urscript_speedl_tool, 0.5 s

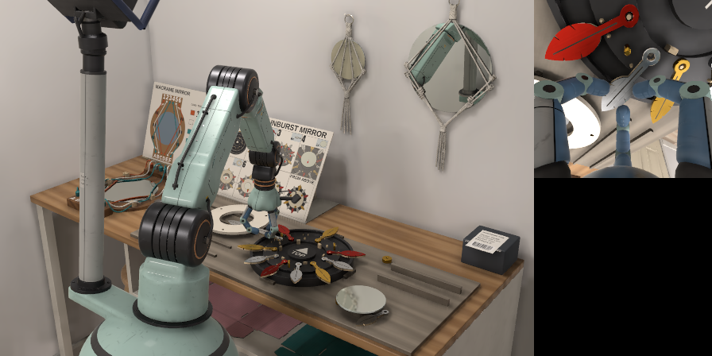R -23 897 1753, -3 100 1, -53 0 -85, 30, tips 0 -26 134, 18 11 132, -19 11 132. Base. Camera 950, -1 38 92, 100 2 0

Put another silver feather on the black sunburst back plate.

speedl(in_tool([-0.002, 0.006, 0.013, 0.02, 0.01, 0.00]), a=5)
rq_move(227)
set_thumb([0.000, 0.000, 0.000])
set_index([0.000, 0.000, 0.000])
set_middle([0.000, 0.000, 0.000])
set_base([0.000, 0.000, 0.000])
